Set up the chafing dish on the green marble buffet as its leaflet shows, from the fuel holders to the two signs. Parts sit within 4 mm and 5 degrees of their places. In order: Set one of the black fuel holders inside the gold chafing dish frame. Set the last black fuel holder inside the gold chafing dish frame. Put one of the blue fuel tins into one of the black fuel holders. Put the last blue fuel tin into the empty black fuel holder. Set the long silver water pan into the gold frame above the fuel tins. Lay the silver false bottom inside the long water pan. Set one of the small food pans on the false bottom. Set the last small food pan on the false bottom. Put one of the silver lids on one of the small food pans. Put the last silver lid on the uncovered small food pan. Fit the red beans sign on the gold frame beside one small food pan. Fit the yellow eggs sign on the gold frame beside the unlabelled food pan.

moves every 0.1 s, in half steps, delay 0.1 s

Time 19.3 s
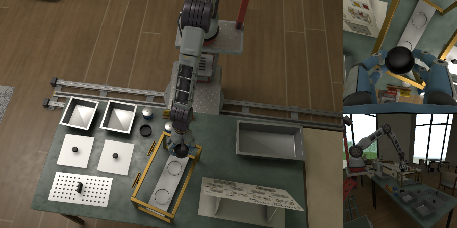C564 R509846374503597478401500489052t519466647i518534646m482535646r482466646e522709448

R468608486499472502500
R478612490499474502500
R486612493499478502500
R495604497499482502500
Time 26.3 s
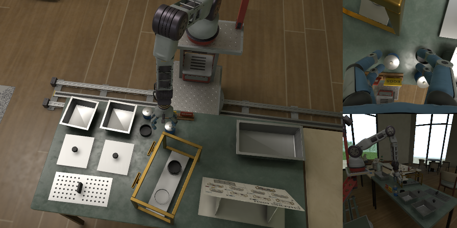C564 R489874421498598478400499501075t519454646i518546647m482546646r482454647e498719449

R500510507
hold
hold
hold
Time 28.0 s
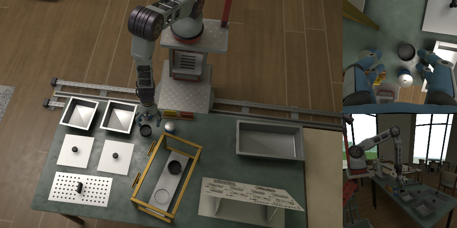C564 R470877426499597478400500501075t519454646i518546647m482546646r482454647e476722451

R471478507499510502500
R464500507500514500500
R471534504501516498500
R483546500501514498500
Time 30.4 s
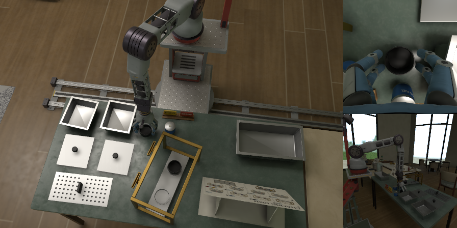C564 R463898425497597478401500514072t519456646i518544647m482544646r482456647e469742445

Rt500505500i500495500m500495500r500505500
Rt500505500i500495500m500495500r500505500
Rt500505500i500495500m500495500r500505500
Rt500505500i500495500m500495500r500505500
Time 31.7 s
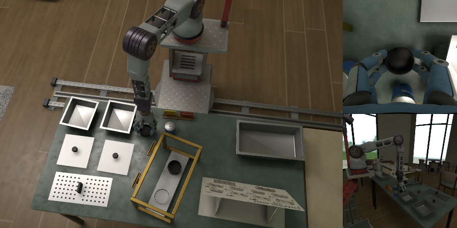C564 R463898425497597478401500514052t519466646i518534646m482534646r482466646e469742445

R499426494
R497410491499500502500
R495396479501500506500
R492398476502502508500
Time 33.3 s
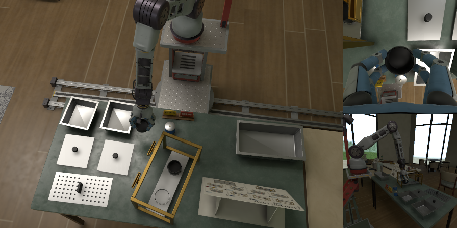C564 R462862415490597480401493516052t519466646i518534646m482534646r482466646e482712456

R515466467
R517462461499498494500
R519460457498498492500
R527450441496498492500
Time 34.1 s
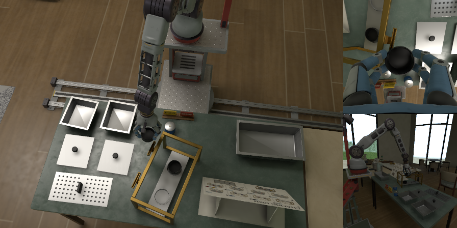C564 R471844393497598478401500513052t519466646i518534646m482534646r482466646e491705457

R528454401498500499500
R529462399
R530470395
R529482392
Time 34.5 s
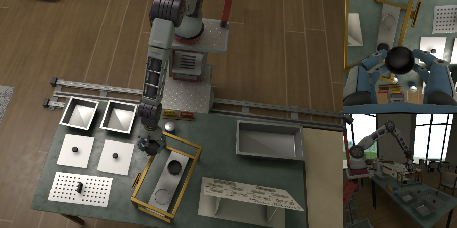C564 R477836373497597478401501514052t519466646i518534646m482534646r482466646e497708453

R529490392
R530506395
R529522396
R525548406
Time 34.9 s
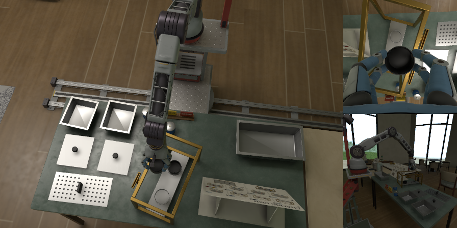C564 R483835351497598478401500514052t519466646i518534646m482534646r482466646e501719444

R522570421
R516590441
R512602457
R508608474
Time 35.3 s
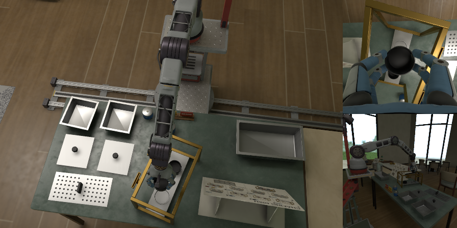C564 R487850336497598478401500514052t519466646i518534646m482534646r482466646e503741433

R503612485
R502610494
R499606497
R500590500
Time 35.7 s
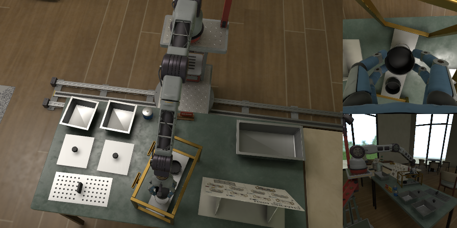C564 R488872334497597478401500514052t519466646i518534646m482534646r482466646e503761428

R500574500
R500552500
R500536500
R498518499
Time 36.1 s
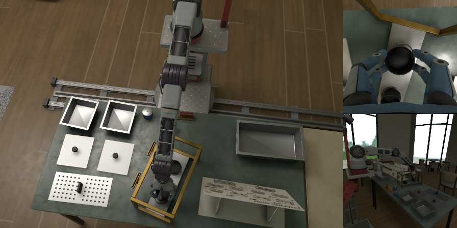C564 R488886334497597478401500514052t519466646i518534646m482534646r482466646e503776428

hold
hold
hold
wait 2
R496500499502502501500
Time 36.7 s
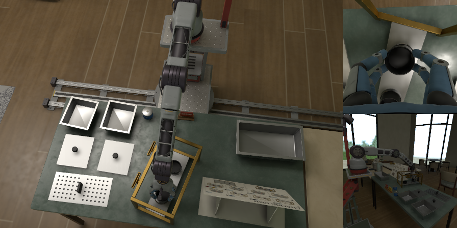C564 R488888333497597477401500514052t519466646i518534646m482534646r482466646e503778428

R490500501
R490504501
R496506499502500501500
R500510500
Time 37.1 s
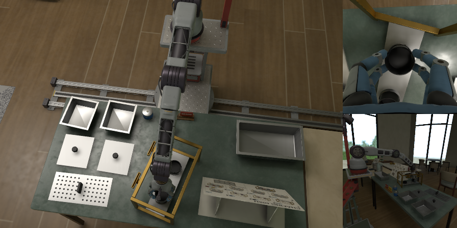C564 R486888334497598478401500515052t519466646i518534646m482534646r482466646e502779428

R502512501
R500510500
R501512498
R500512500
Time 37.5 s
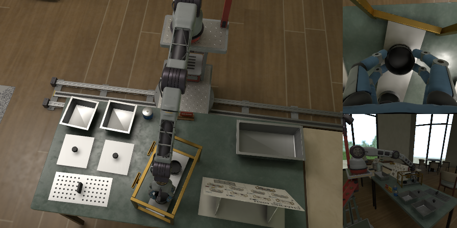C564 R486890334496598479401499514052t519466646i518534646m482534646r482466646e502782428

R500512500
R500510500
R500510500
R500508500
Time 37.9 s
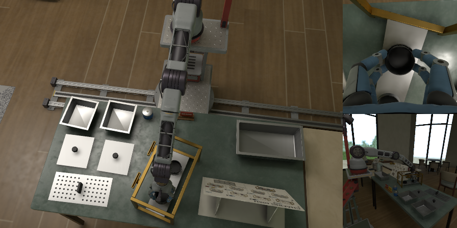C564 R486893333496598479401499514052t519466646i518534646m482534646r482466646e502785428

R500500500
hold
hold
hold
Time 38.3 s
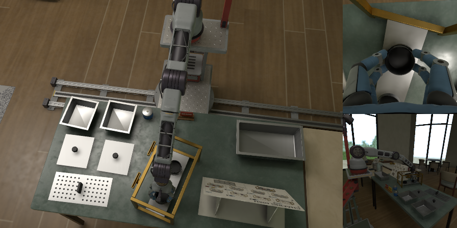C564 R486893333496598479401499514054t519465646i518535647m482535646r482465646e502785428

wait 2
Rt500506499i500492499m500492499r500508499
Rt500501500i500499500m500499500r500501500
Rt500499500i500501500m500501500r500499500
hold
Rt500499500i500501500m500501500r500499500
Rt500499500r500499500
Rt500496500i500504500m500504500r500496500
Rt500493500i500506500m500507500r500493500
Rm500505500r500494500
Rt499497500
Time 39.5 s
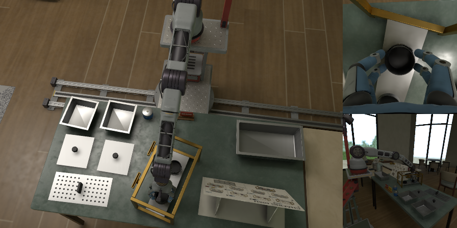C564 R486893333496598479401499514065t519459646i518540647m482541646r482460646e502785428

Rr500499500
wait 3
R502478501
R502452501i500499500m500499500r500501500
R501422498t500501500
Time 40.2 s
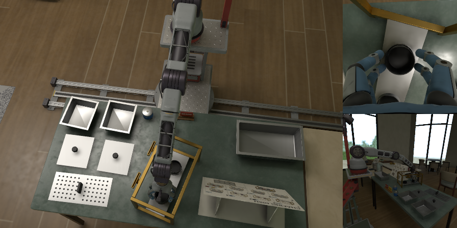C564 R486892334496598479401499515068t518458646i518542646m482542646r482458646e502784428

R499408502
R499392504
R501386513500500500500
R503388524
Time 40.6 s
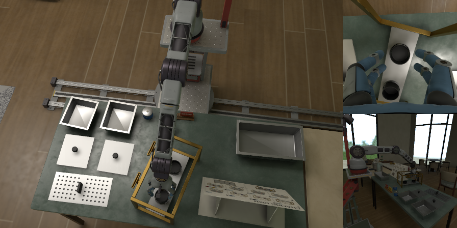C564 R486874334496598478401499514067t518459646i518542646m482541646r482458646e502765428

R504392537498500499500
R506402552
R508412570
R510430586
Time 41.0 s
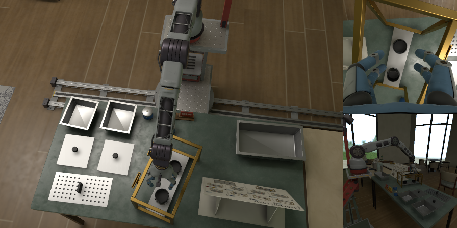C564 R487852341496597477401500515067t518459646i518541646m482541646r482458646e503739434

R511446599500500500500
R510466608
R511480613500500500500
R509494615499500502500
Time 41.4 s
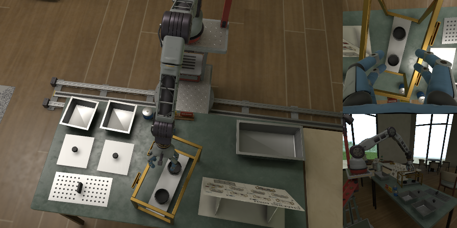C564 R489840360496597476401500514067t518459646i518541646m482541646r482458646e504716445

R511502616
R509510615
R509520612502500501500
R507528611501500503500
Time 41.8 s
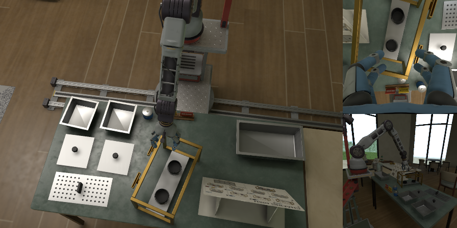C564 R492840383496597475401499514067t518459646i518541646m482541646r482458646e505703455

R508536609
R511546606500500500500
R511554602500500500500
R510562596
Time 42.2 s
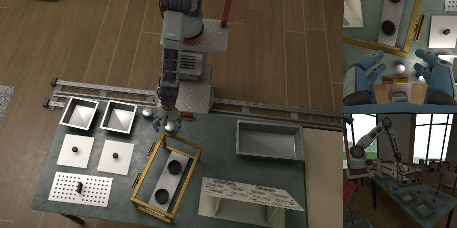C564 R494847405495597474401498514067t518459646i518541646m482541646r482458646e505699459

R509570590498500499500
R511580577
R511586563
R508584542
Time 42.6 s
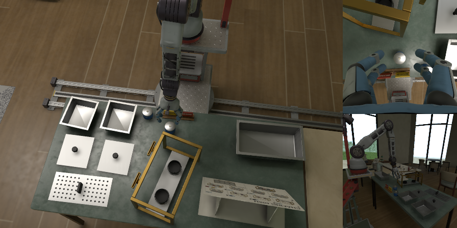C564 R496860423495596473401499514067t518459646i518541646m482541646r482458646e502706453

R503576524498498499500
R501558510
R501540503
R500518500
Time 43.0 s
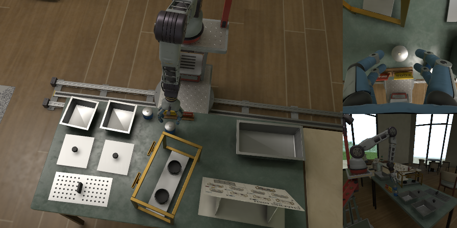C564 R497876429496596473401500513067t518459646i518541646m482541646r482458646e499721443

R500506500
hold
hold
hold
R499520497
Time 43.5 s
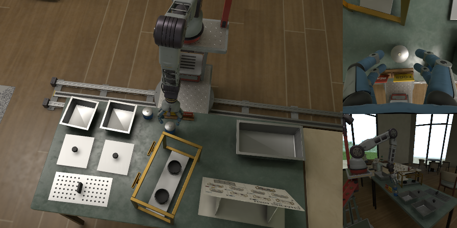C564 R497878430496596473401500513067t518459646i518541646m482541646r482458646e499723442

R499540494
R498558492500502500500
R500560493
R500556493
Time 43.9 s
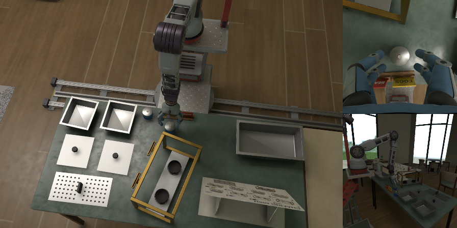C564 R497885429496596473401500514067t518459646i518541646m482541646r482458646e498730439

R499542494
R499522497
R498508499500500500500
R500500500
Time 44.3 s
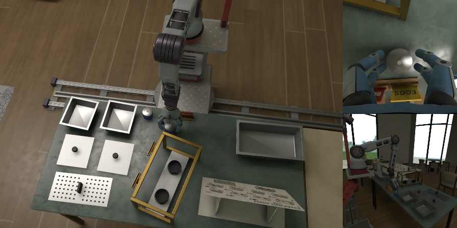C564 R497894427496596473401500514067t518459646i518541646m482541646r482458646e498739435

Rt500502500i500498500m500498500r500502500
Rt500505500i500495500m500495500r500505500
Ri500495500m500495500
Rt500505500i500495500m500495500r500505500
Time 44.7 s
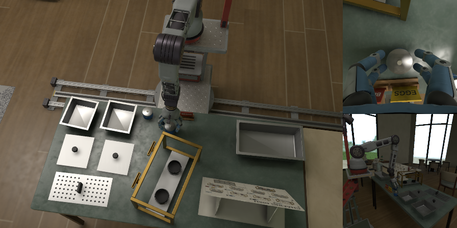C564 R497894427496596473401500514061t518462647i518539646m482539646r482461646e498739435

Rt500505500i500495500m500495500r500505500
Rt500505500i500495500m500495500r500505500
Rt500505500i500495500m500495500r500505500
Rt500505500i500495500m500495500r500505500
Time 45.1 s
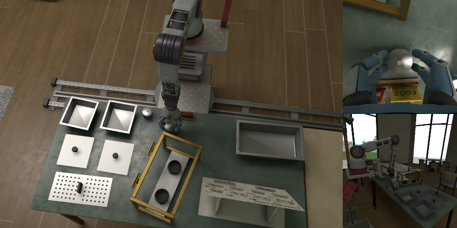C564 R497894427496596473401500514050t518468647i518533647m482533646r482467646e498739435

Rt500505500i500495500m500495500r500505500
Rt500499500i500495500m500501500r500501500
Rt500503499i500495499m500495499r500504499
Rt500508498i500489498m500488498r500511498
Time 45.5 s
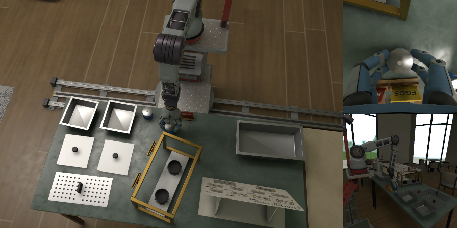C564 R497893427496596473401500514045t518469647i518530647m482532647r482469647e498739435

Rt500513497i500484496m500482496r500517496
Rt500513497i500484496r500517496
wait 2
R500478500
R500450500
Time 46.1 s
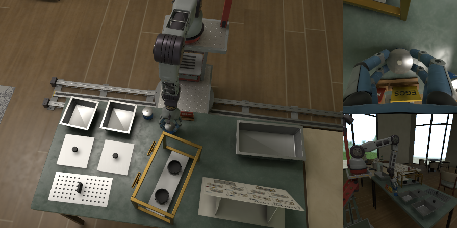C564 R497894427496596473401500514042t518471647i518529647m482530646r482470646e498739435

R500420500
R500402500
R499388497
R501382496
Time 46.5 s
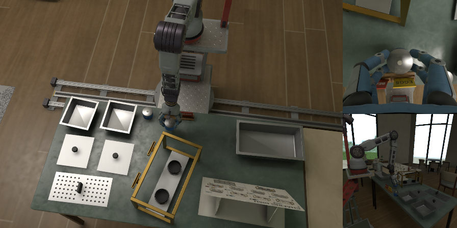C564 R497880428496596473401500514042t518471647i518529647m482530646r482470646e499725441

R498382489
R496384481502500501500
R490388464
R490396447
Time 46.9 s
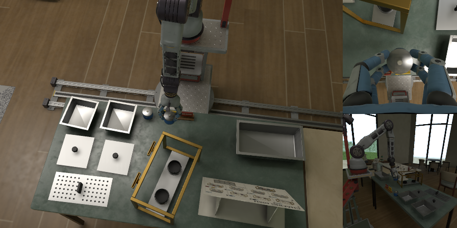C564 R496856425496596473401499514042t518471647i518529647m482530646r482470646e503702457

R488412425501502503500
R491432410
R492456393501500498500
R492474386499498497500
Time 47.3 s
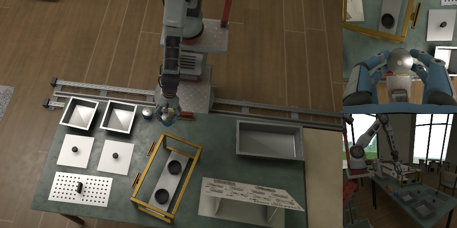C564 R494838412494596473401498515042t518471646i518529647m482530646r482470646e506692467

R493492382
R492502383498500499500
R489516384
R488528386498500499500
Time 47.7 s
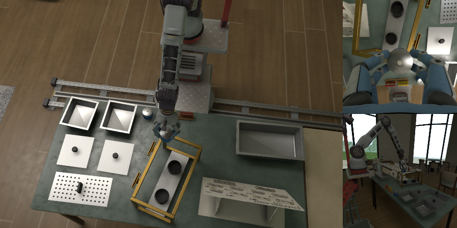C564 R492835388495596474401499514042t518471647i518529647m482530646r482470646e506698460

R490538390
R490546392
R490554397
R489562398
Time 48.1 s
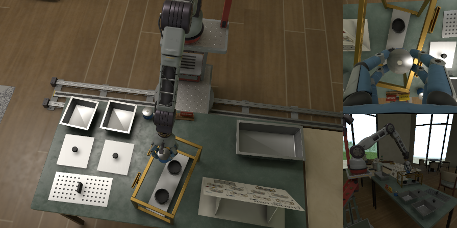C564 R490842366496596474401500515042t518471647i518529647m482530646r482470646e504714447

R489570406
R490576411
R490584421
R492588430
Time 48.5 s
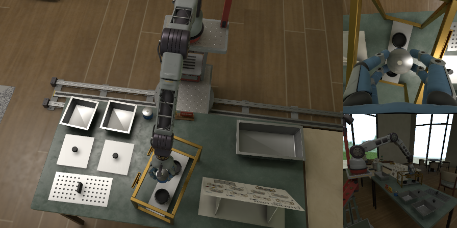C564 R488856346496596474401500515042t518471646i518529647m482530646r482470646e503736435

R494584448
R497572462
R496554478
R497540486
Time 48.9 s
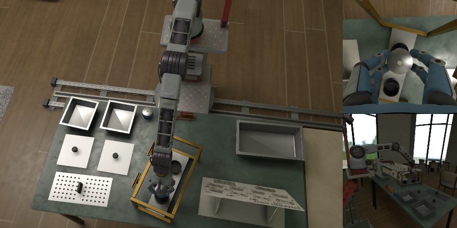C564 R486873335496596474401500515042t518471646i518529647m482530646r482470646e502759429

R498520496
hold
hold
R500500500
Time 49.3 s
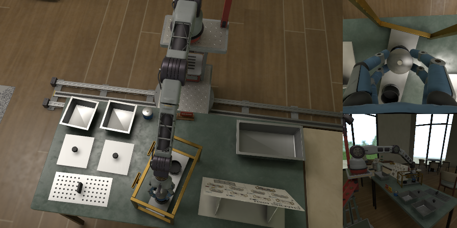C564 R486878333496596473401500515042t518471646i518529647m482530646r482470646e502766428

hold
hold
R500502500
R502506501
R502510501t500511497i501484495
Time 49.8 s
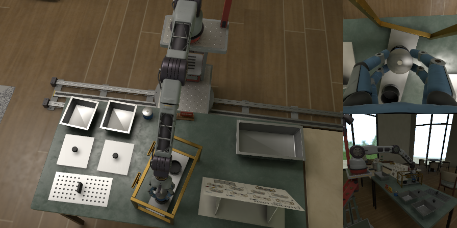C564 R486878333496596473401500515042t518471646i518529647m482530646r482470646e502766428

R502510501
R500510500
R500510500
R500510500
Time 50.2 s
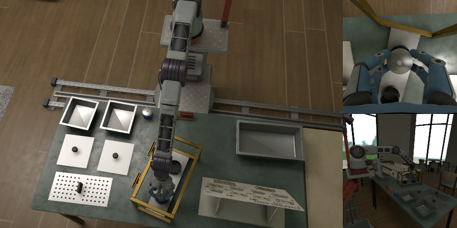C564 R486881333496596473401500515041t519471646i518529646m482530646r482470646e502768428

R500510500
R500510500
R500510500
R500510500
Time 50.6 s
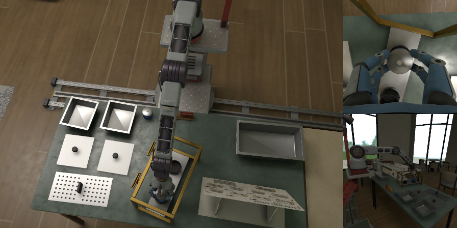C564 R486883333496596473401500515041t519471646i518529646m482530646r482470646e502770428

R500510500
R500510500
R500510500
R500512500
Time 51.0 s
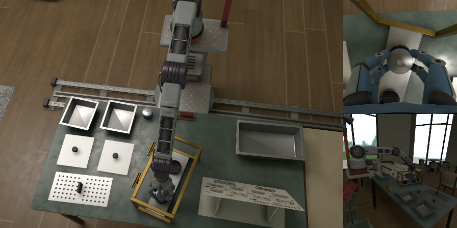C564 R486885333496596473401500515041t519471646i518529646m482530646r482470646e502772428

R500512500
R500512500
R500510500
R500500500
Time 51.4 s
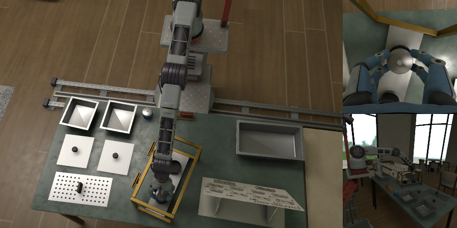C564 R486887333496596473401500515041t519471646i518529646m482530646r482470646e502774428

hold
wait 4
Rt500509498i501487497m501487497r501513497
Rt500503499i500495499m500495499r500505499
Rt500499500i500501500m500501500r500499500
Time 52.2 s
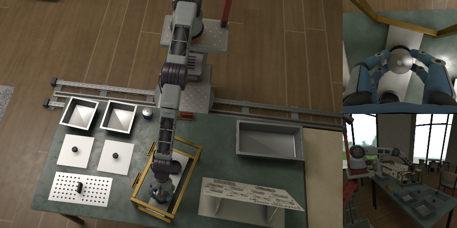C564 R486887333496596473401500515042t519471647i518529646m482530646r482470646e502774428

hold
Rm500501500
Rt500499500i500501500r500499500
Rt500497500i500502500m500502500r500497500
Rt500493500i500507500m500507500r500493500
Ri500507500
Ri500505500m500504500r500497500
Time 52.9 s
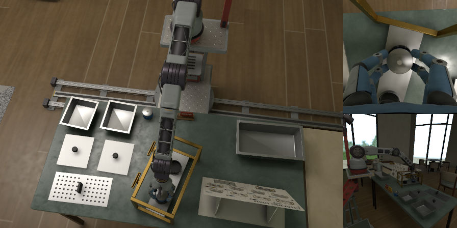C564 R486887333496596473401500515050t519466647i518533647m482533646r482466646e502774428

Rr500499500
hold
hold
R500478500
R500452500t500498500i500502500m500502500r500498500
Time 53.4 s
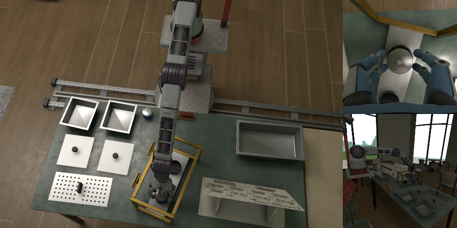C564 R486887333496596473401500515059t519462647i518537646m482537646r482463646e502774428

R500420500500502500500t500497500i500504500m500504500r500496500
R501404503500504500500r500497500
R500390507500508500500i500502500m500502500
R498386513501514498500
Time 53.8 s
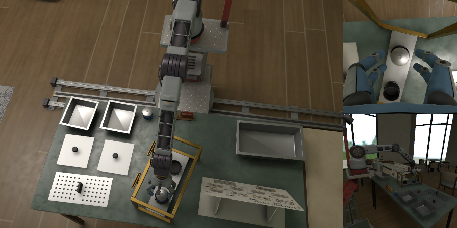C564 R486870334495596473401500516065t519460647i518541646m482541646r482460646e502761429

R495388528503518499500
R493394543503518499500
R490410565503520499500
R486426582503522499500
